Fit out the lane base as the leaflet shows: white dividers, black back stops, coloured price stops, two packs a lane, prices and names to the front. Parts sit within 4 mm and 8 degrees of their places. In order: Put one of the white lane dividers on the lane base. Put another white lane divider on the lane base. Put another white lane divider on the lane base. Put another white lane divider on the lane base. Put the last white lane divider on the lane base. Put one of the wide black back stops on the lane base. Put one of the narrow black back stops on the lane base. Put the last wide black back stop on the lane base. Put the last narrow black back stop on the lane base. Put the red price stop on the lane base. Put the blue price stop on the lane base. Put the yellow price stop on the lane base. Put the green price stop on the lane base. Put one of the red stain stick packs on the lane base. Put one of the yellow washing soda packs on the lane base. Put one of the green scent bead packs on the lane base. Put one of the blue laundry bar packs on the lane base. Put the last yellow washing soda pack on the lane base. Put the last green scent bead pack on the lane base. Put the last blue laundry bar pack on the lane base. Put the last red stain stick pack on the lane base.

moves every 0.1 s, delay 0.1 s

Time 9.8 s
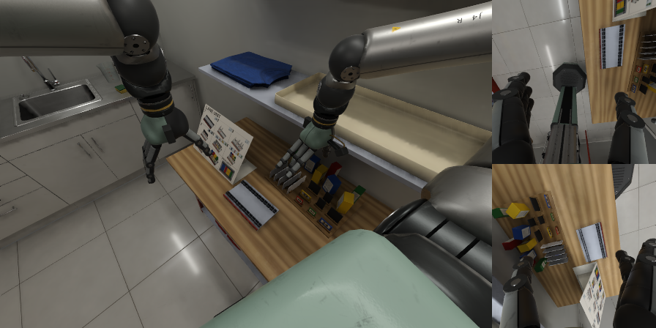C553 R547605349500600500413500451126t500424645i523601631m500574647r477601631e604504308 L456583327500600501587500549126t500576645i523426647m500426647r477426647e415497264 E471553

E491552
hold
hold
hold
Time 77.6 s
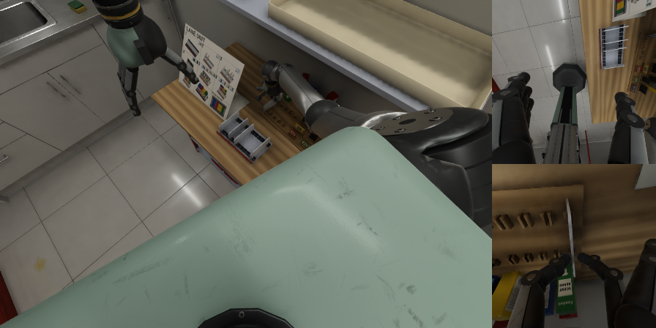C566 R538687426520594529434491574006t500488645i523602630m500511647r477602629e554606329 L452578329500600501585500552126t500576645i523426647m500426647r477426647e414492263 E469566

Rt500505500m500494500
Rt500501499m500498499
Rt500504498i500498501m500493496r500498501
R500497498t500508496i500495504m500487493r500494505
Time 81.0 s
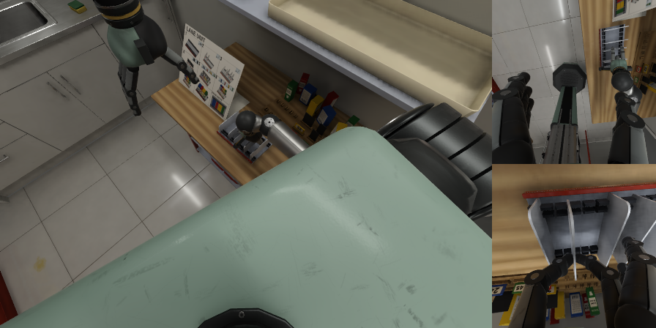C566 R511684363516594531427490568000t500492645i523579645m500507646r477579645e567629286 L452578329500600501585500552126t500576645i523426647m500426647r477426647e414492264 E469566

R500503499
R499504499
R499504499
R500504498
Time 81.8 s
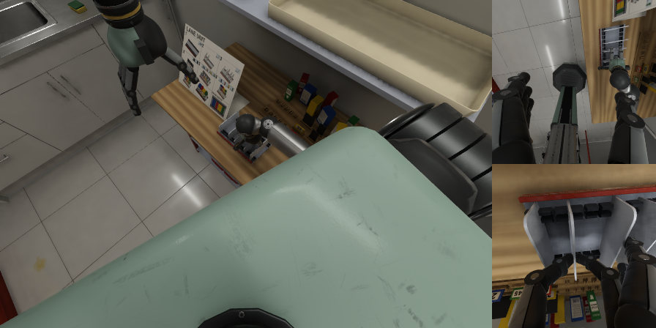C566 R511688363516594531427490568000t500492645i523579645m500507646r477579645e568628288 L452578329500600501585500552126t500576645i523426647m500426647r477426647e414492264 E469566

hold
hold
R499500499
hold
hold
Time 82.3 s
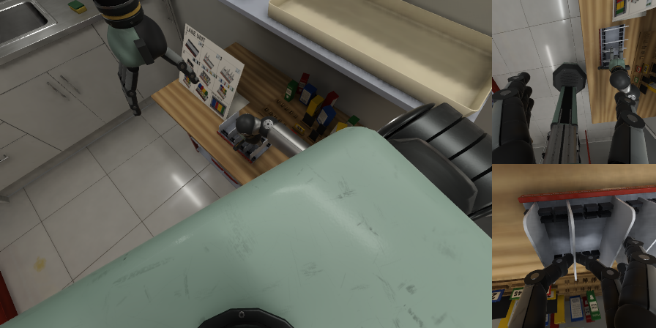C566 R511688363516594531427490568000t500492644i523579645m500507646r477579645e568628288 L452578329500600501585500552126t500576645i523426647m500426647r477426647e414492264 E469566

hold
Rt500505498m500492497
R500499498t500499500m500499500
Rm500501500
R499499499t500499500
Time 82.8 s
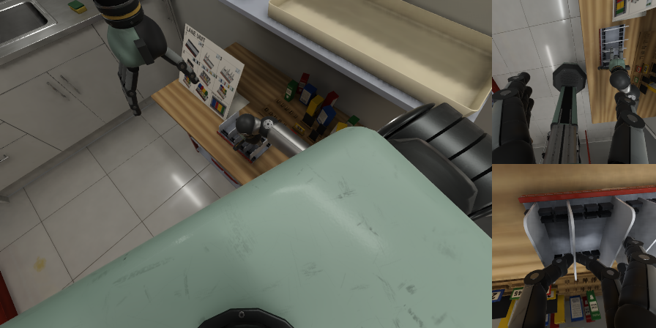C566 R511688363516594531427490568000t500490645i523579645m500508647r477579645e568628288 L452578329500600501585500552126t500576645i523426647m500426647r477426647e414492264 E469566

R499499499t500499500m500501500
hold
R500498499t500495500i500502499m500505500r500502499
R500496499t500494500i500512493r500512493
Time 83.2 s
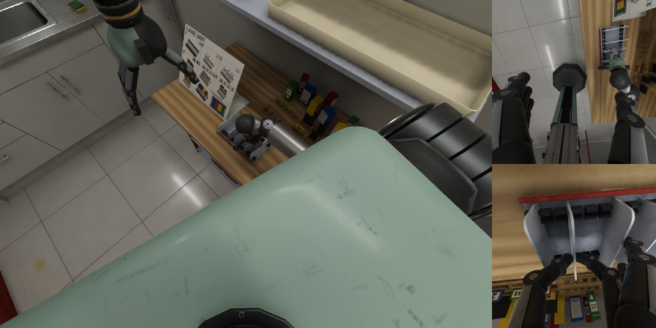C566 R511687363516594531427490568004t500489645i523579645m500510647r477579645e568628288 L452578329500600501585500552126t500576645i523426647m500426647r477426647e414492264 E469566

R500492499t500495500i500516491r500516491
R501487499i500516490r500516490
R503484498501502500500i500512491r500513491
R508483498501505500500t500499500i500508493m500501500r500509493
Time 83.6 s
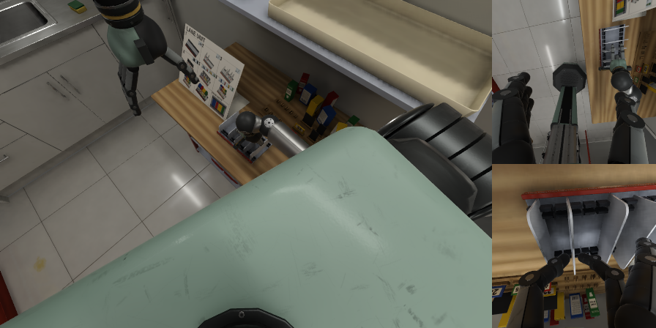C566 R511683362516594532428489568012t500484645i523596634m500514647r477597634e567629285 L452578329500600501585500552126t500576645i523426647m500426647r477426647e414492264 E469566

R520486498502512502500i500506495
R533490497504519504500r500502498
R547493495506526505500r500501499
R556495495507530506500r500501499
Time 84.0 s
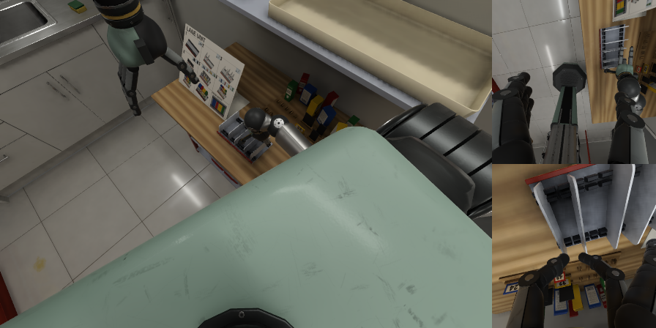C566 R525678362519593532449482584013t500484645i523602629m500515647r477601631e573629278 L452578329500600501585500552126t500576645i523426647m500426647r477426647e414492264 E469566

R560497494507532507500r500503498
R561498494507532507500
R561499493507532506500r500501499
R561498493508532506500
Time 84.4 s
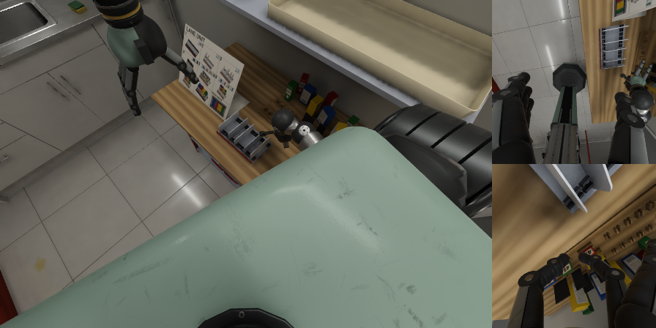C566 R551677360524592531496469595014t500484645i523602629m500515647r477602629e583626264 L452578329500600501585500552126t500576645i523426647m500426647r477426647e414492264 E469566

R561498494508532506500
R561498494508532506500
R559499494508532506500
R556499495508530505500
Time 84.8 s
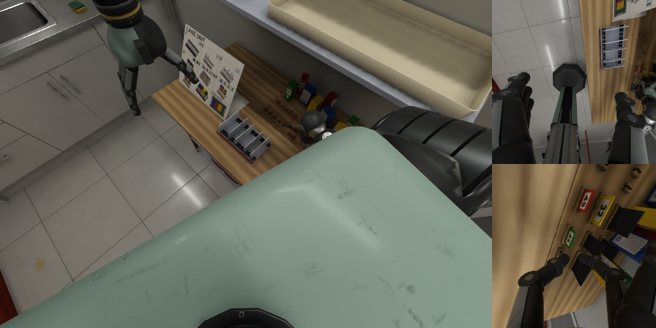C566 R578677358529591529543460581014t500484645i523602629m500515647r477602629e581626252 L452578329500600501585500552126t500576645i523426647m500426647r477426647e414493264 E469566

R546499495507525504500
R535499496506519503500
R523501498504513502500
R514503499503508501500
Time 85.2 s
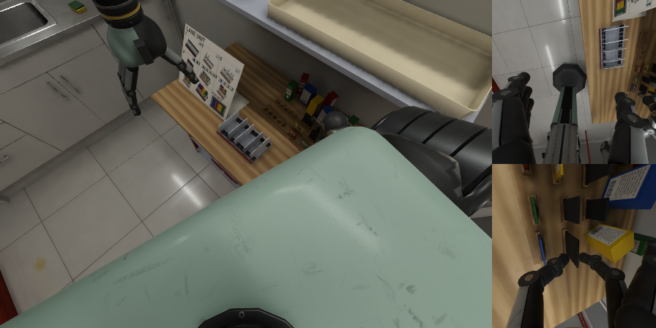C566 R594677356532591528567458561014t500484645i523602629m500515647r477602629e576627249 L452578329500600501585500552126t500576645i523426647m500426647r477426647e414493264 E469566

R506502499502504500500
R502500498
hold
hold
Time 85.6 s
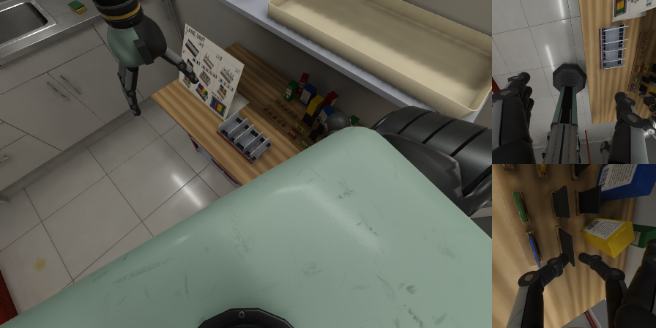C566 R596678356533590528569457557014t500484645i523602629m500515647r477602629e576627249 L452578329500600501585500552126t500576645i523426647m500426647r477426647e414493264 E469566

hold
hold
R501504501
R502509503500499500500t500502500m500498500e505500506
R501512502t500505500m500495500e507499505
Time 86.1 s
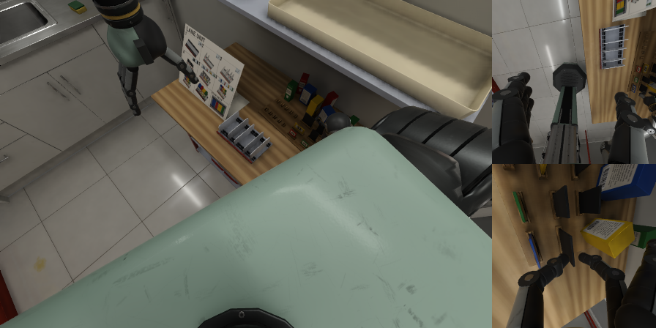C566 R597679357533590528569457558014t500484645i523602629m500515647r477602629e578627250 L452578329500600501585500552126t500576645i523426647m500426647r477426647e414493264 E469566

R500513500m500495500e506498503
R499508498t500505500m500495500e503499501
Rt500505500m500494500
Rt500505500m500494500
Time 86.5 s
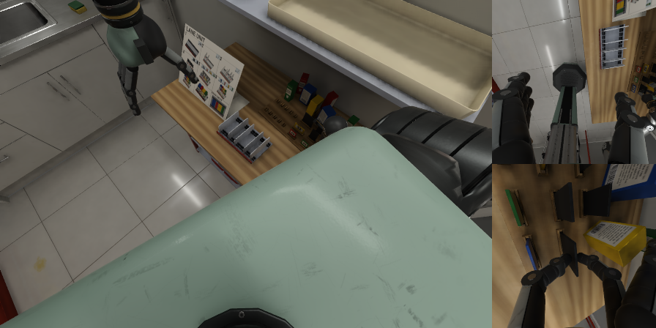C566 R597684357533590528569457558004t500488645i523602629m500510647r477602629e579626250 L452578329500600501585500552126t500576645i523426647m500426647r477426647e414492264 E469566

Rt500502499m500496498
Rt500506497i500497503m500490495r500497502
R500498499t500509495i500494505m500485491r500494505
R500493499t500510495i500494505m500484492r500494505
